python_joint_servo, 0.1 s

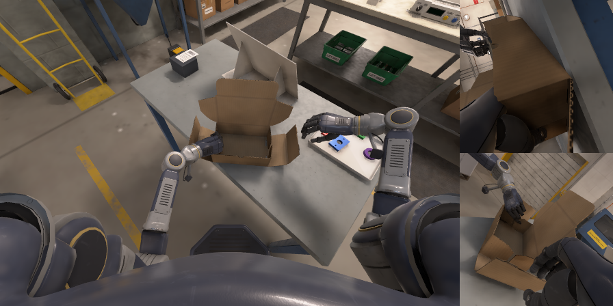R joints 69 39 -49 80 89 -95 -80, 459 -294 934, 19 32 -93, 28 89 37, 25, tips 15 27 124, 21 67 125, 4 66 125, -12 68 122, -28 70 109. L joints 9 -3 -14 93 60 -42 -143, 518 60 852, 91 -6 -41, 6 100 0, 0, tips 17 -40 124, 17 -52 125, 7 -45 63, -10 -43 56, -22 -42 51. Torso joints 610. Base. Head 0 60. Camera 97 -2 1454, 50 0 -87, 0 -100 0
right.servo_j([1.213, 0.685, -0.861, 1.392, 1.549, -1.663, -1.396])
right.gripper.move(0.025)
right.move_thumb(0.015, 0.027, 0.124)
right.move_index(0.021, 0.067, 0.125)
right.move_middle(0.004, 0.066, 0.125)
right.move_ring(-0.012, 0.068, 0.122)
right.move_little(-0.028, 0.070, 0.109)
left.servo_j([0.163, -0.056, -0.243, 1.623, 1.055, -0.738, -2.495])
left.gripper.move(0.000)
left.move_thumb(0.017, -0.040, 0.124)
left.move_index(0.017, -0.052, 0.125)
left.move_middle(0.007, -0.045, 0.063)
left.move_ring(-0.010, -0.043, 0.056)
left.move_little(-0.022, -0.042, 0.051)
torso.move(0.610)
base.move(0.000, 0.000, 0.000)
head.move(0.001, 1.052)

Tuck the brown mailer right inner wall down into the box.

right.servo_j([1.207, 0.647, -0.845, 1.177, 1.598, -1.661, -1.571])
right.move_little(-0.028, 0.069, 0.109)
left.servo_j([0.164, -0.061, -0.241, 1.600, 1.106, -0.716, -2.567])
left.move_thumb(0.021, -0.062, 0.114)
left.move_index(0.021, -0.032, 0.115)
left.move_ring(-0.010, -0.043, 0.055)
left.move_little(-0.021, -0.041, 0.052)
